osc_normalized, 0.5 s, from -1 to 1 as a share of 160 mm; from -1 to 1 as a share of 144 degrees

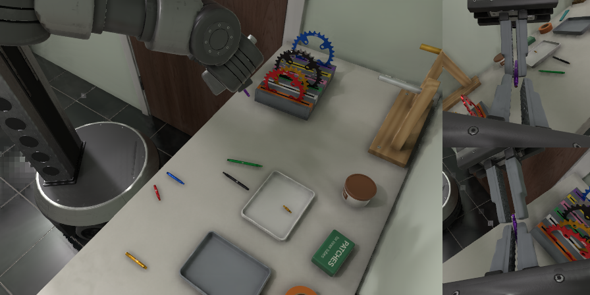R 583 -333 141, 7 73 -68, 85 31 42, 5. L 574 -302 135, 42 -89 -18, -73 -21 -65, 13. Camera 527 -906 594, 3 63 -78, 100 -8 -3

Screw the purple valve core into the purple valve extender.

[0.000, 0.000, 0.000, 0.000, 0.000, 0.000, 1.00, -0.005, 0.001, -0.001, -0.145, 0.314, 0.062, 0.76]
